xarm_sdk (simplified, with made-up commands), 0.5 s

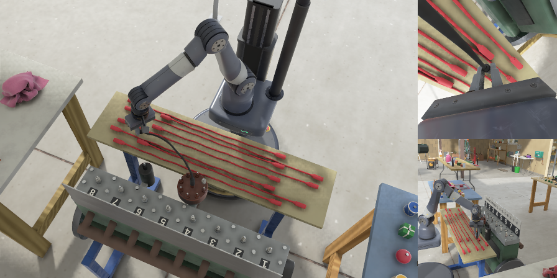R 436 -298 69, 6 -9 -99, 85 -52 10, 17. Base. Camera 1100 217 1419, -47 -15 -87, -37 93 4
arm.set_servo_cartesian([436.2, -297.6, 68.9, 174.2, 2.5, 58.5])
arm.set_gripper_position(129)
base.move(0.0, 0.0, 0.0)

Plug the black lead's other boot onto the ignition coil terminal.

arm.set_servo_cartesian([493.7, -260.5, 139.6, 179.2, -16.9, 63.8])
arm.set_gripper_position(0)
base.move(-0.1, 0.1, 0.0)
